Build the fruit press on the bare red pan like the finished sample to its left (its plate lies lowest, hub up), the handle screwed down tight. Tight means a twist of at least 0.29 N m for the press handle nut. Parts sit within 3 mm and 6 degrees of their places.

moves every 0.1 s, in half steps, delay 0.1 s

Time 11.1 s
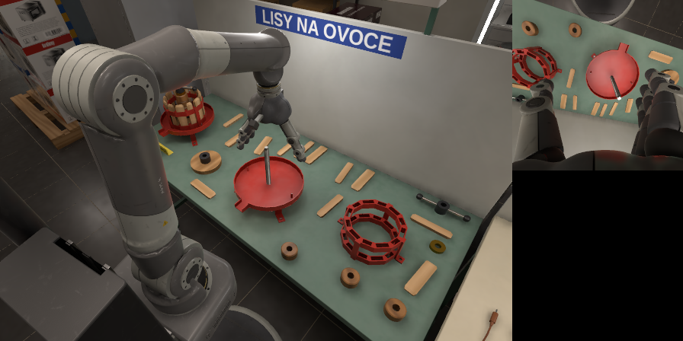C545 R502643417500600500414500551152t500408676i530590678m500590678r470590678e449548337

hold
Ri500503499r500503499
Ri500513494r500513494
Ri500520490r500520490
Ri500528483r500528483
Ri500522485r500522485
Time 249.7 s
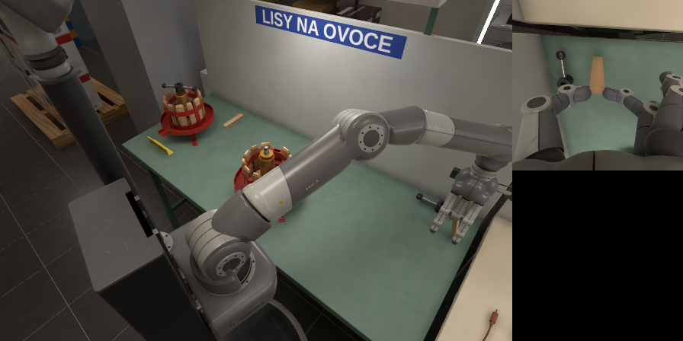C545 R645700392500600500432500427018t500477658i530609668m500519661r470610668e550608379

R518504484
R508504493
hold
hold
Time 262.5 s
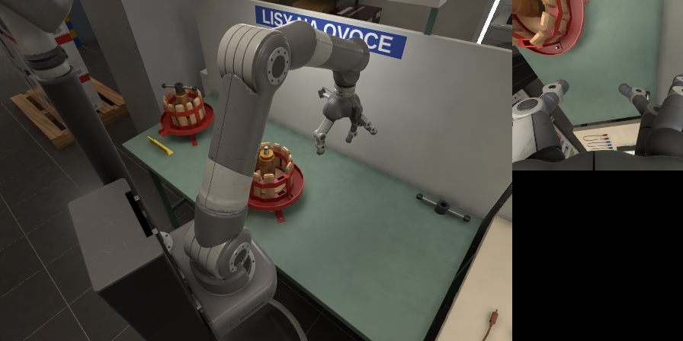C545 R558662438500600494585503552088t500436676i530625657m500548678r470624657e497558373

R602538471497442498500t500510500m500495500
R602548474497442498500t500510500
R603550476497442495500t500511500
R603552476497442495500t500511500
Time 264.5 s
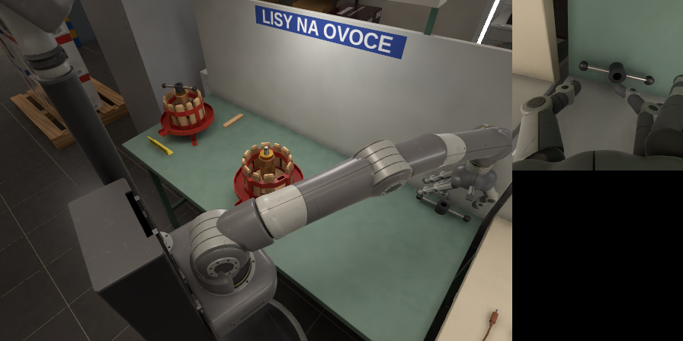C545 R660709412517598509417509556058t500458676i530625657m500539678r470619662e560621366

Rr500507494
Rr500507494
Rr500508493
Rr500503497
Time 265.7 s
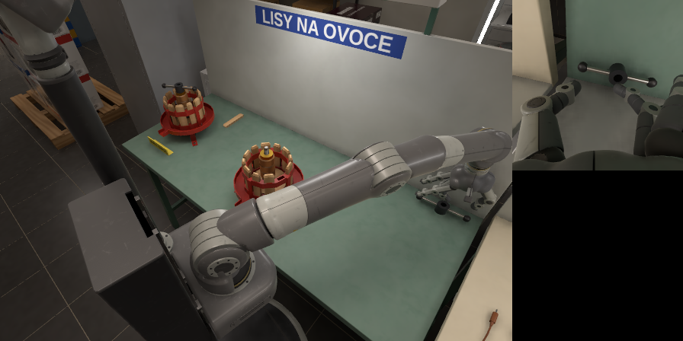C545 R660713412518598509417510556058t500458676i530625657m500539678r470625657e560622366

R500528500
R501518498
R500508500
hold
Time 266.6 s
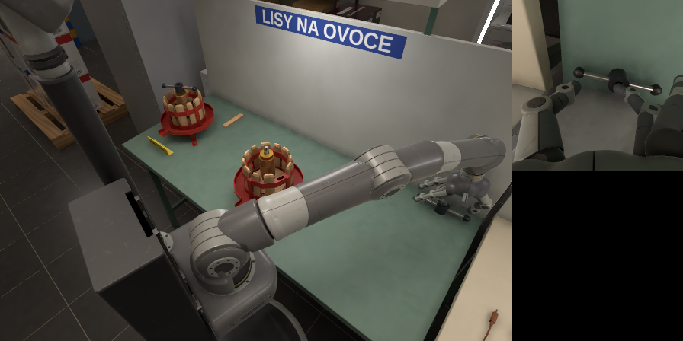C545 R659718412518598509418510556057t500458676i530625657m500539678r470625657e560624366

R458500505m500502500
R452500506
R451498507m500505501
R449498506m500505501
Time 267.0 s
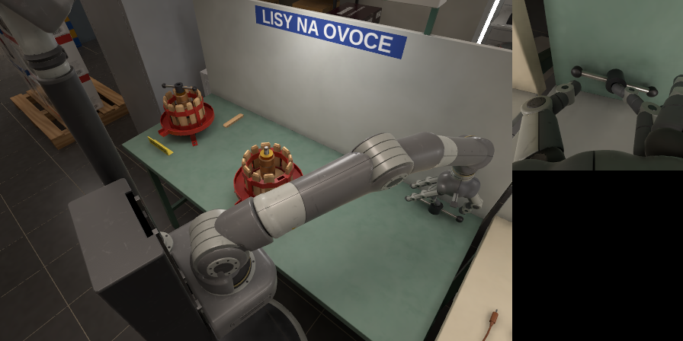C545 R653718413519598509418511556055t500458676i530625657m500536678r470625657e558613364

R449500506m500506501
R449500506
R449500506m500506500
R449500506
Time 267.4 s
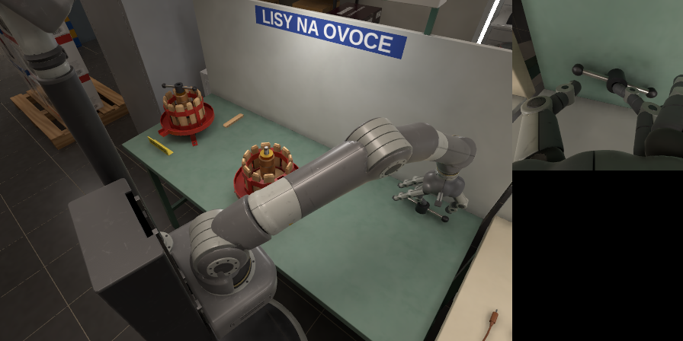C545 R641718415519598509418511556056t500458676i530625657m500538678r470625657e554603364

R449502506
R449502506m500507501
R452502506m500506501
R452502506m500504501
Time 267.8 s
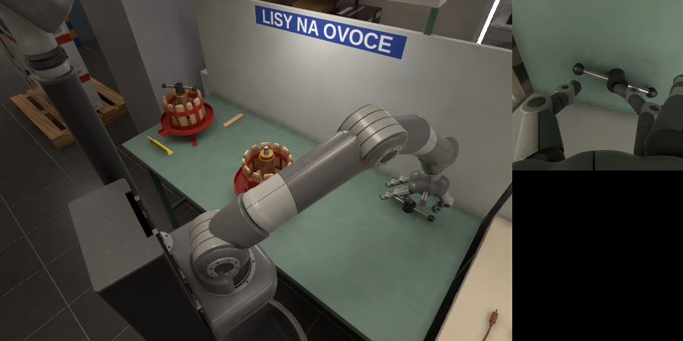C545 R630718416519598509418511556058t500458676i530625657m500540678r470625657e549595364

R449502506
R449502506
R449504506
R449504506m500508502
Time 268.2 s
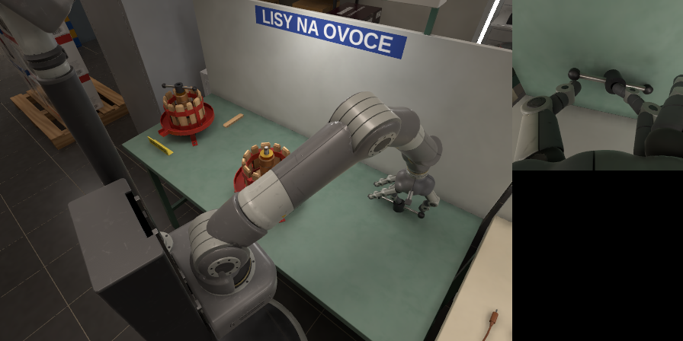C545 R620717417519598509418511556056t500458676i530625657m500537677r470625657e545589364

R452504506
R449504506
R449504506m500508501
R449504506
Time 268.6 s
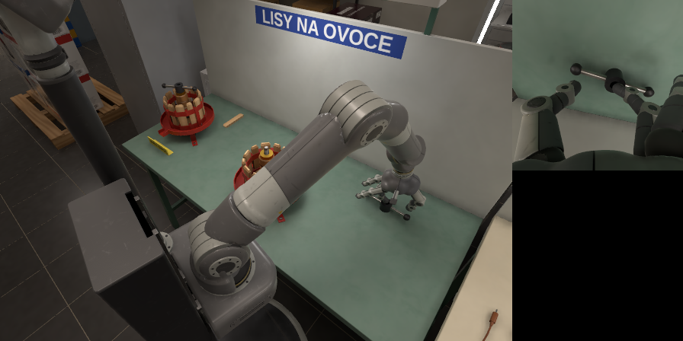C545 R609718419518598509418510556056t500458676i530625657m500538678r470625657e540583366

R449506506m500509501
R449506506m500510502
R451506507
R449506506m500511502
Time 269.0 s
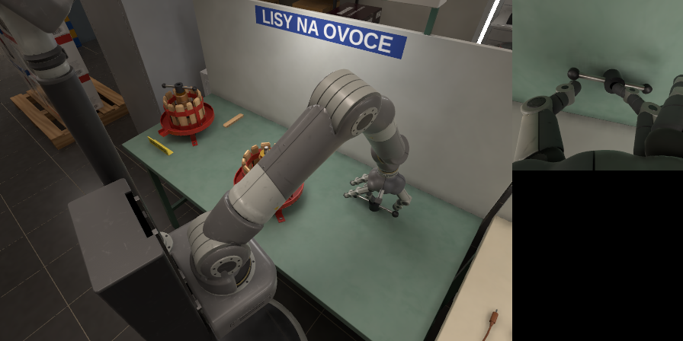C545 R599717420518598509418510556056t500458676i530625657m500537678r470625657e535578367

R449506506
R449506506
R451506507
R449506506m500511501
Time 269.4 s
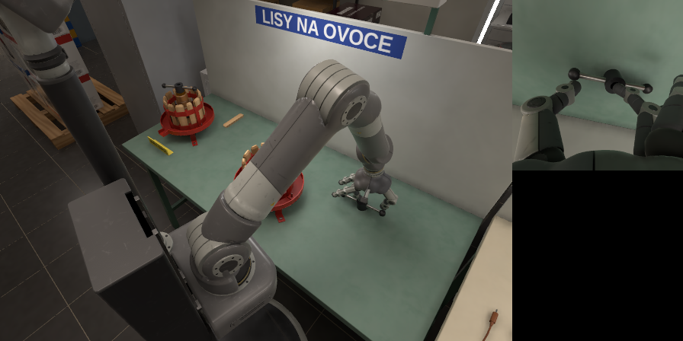C545 R587717421518598509418510556057t500458676i530625657m500539678r470625657e530574369

R449506506
R452506506
R457506507
R466506504
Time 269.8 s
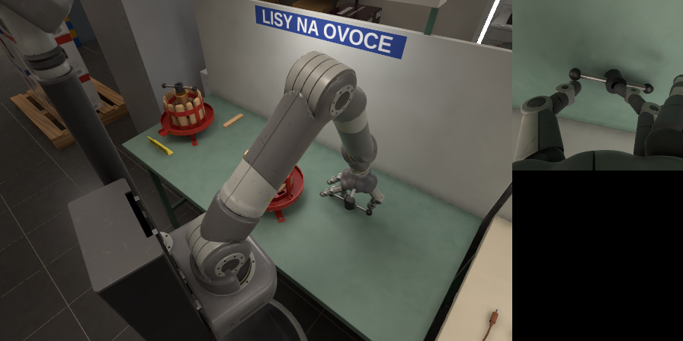C545 R577717423518598509418510556059t500458676i530625657m500541678r470625657e524571372

R478504503m500509502
R490492503
R498480503
R500470503m500504500
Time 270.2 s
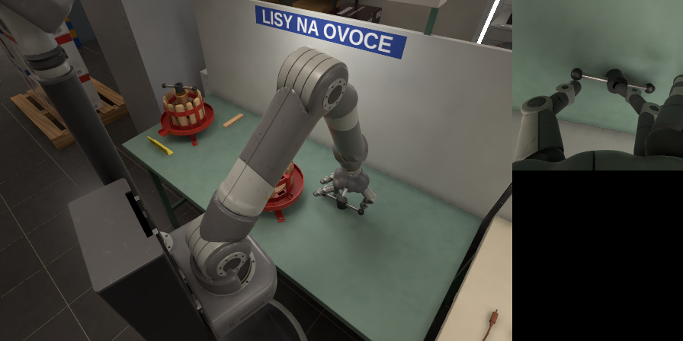C545 R571717423518598509418510556063t500458676i530625657m500544679r470625657e521569373

R500470500m500496499
R503480500m500492499
Rm500492499
hold
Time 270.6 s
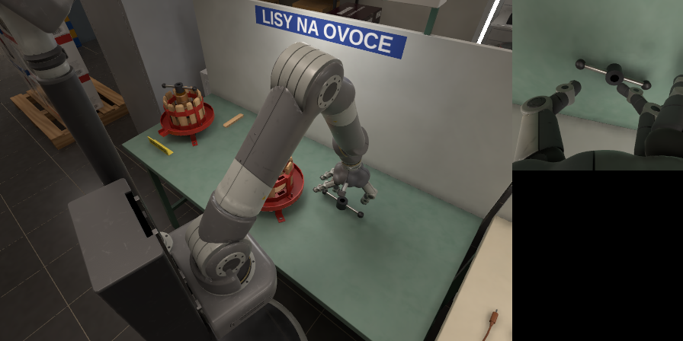C545 R571711423518598509417510555063t500458676i530625657m500545679r470625657e518567370

hold
R500500500
hold
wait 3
R501486498
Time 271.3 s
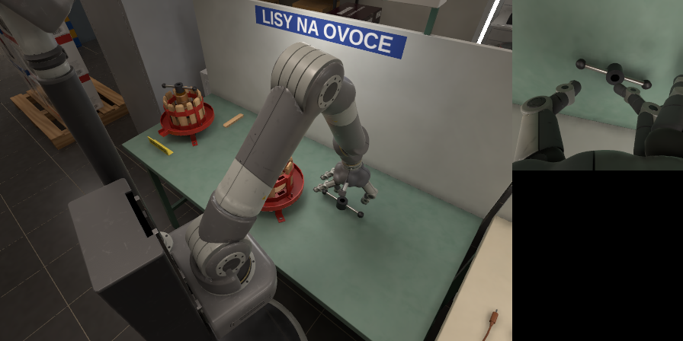C545 R572711423518598509417510556058t500458676i530625657m500540678r470625657e519567370

R500468497
R495444496
R489428491
R481418485
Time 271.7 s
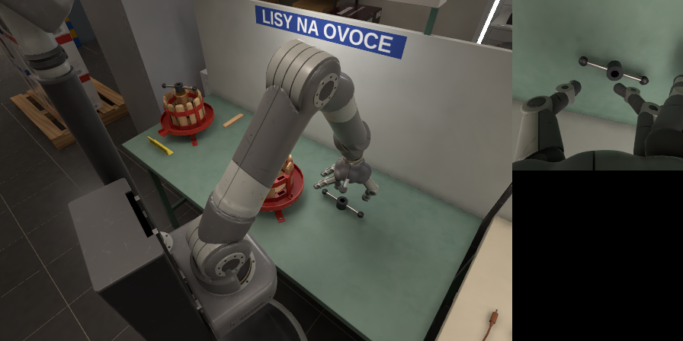C545 R571704423518598509417511556058t500458676i530625657m500540678r470625657e515563367

R476416479
R473416476
R470416476
R471414475
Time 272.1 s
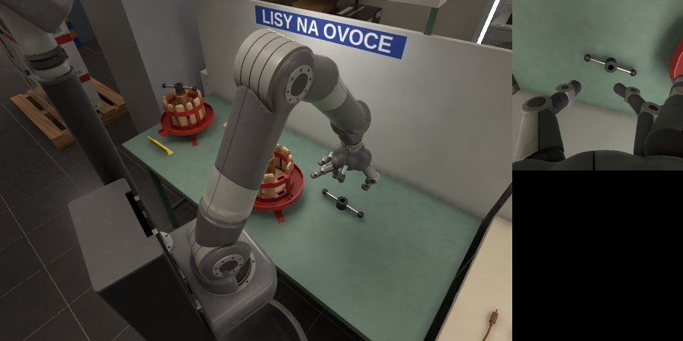C545 R566686419519598509417511555058t500458676i530625657m500540678r470625657e502555357

R470414474
R469416475
R472418478
R478436483
